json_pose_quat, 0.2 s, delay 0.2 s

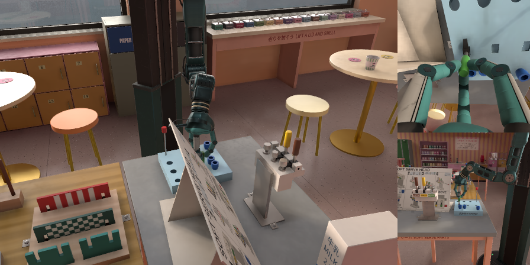R 295 -308 118, 10 -4 -99, -22 97 -6, 13, tips 0 -14 152, 13 8 152, -13 7 152. Base. Camera 750 -1090 750, -44 74 -52, 86 51 0
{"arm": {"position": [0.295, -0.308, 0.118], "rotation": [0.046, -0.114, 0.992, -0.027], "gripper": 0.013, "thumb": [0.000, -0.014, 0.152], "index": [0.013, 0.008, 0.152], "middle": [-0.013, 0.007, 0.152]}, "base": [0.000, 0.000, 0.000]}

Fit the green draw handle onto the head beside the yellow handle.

{"arm": {"position": [0.295, -0.308, 0.122], "gripper": 0.000, "thumb": [0.000, 0.002, 0.143], "index": [-0.006, -0.004, 0.140], "middle": [0.009, -0.005, 0.139]}}
